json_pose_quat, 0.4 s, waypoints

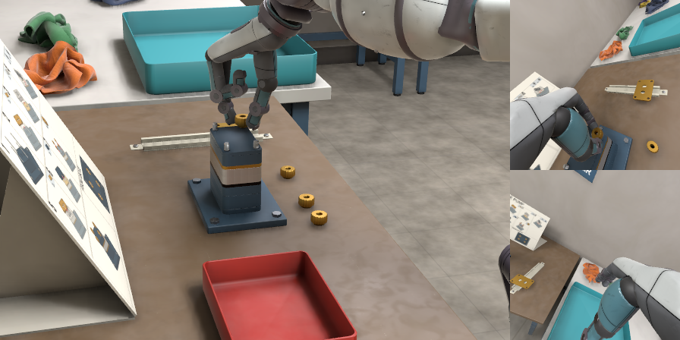R 545 -429 445, 0 0 -100, 100 0 0, 119, tips 21 -14 152, 30 130 154, 6 130 155. L 692 118 134, -1 0 -100, -83 55 1, 7, tips 20 -38 153, 24 -77 154, 9 -55 79. Camera 837 1342 585, -12 -91 -40, -99 13 1
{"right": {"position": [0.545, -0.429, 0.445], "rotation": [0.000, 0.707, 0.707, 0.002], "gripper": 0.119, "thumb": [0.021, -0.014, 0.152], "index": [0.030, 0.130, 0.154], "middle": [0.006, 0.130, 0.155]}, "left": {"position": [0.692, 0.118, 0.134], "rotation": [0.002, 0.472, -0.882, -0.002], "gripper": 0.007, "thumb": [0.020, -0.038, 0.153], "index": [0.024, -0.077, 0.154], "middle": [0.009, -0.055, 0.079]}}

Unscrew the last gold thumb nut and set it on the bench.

{"right": {"position": [0.544, -0.429, 0.444], "rotation": [0.000, 0.707, 0.707, 0.000]}, "left": {"position": [0.691, 0.120, 0.135], "rotation": [-0.002, 0.747, -0.665, 0.001], "gripper": 0.000, "thumb": [0.024, -0.055, 0.148], "index": [0.026, -0.062, 0.150]}}
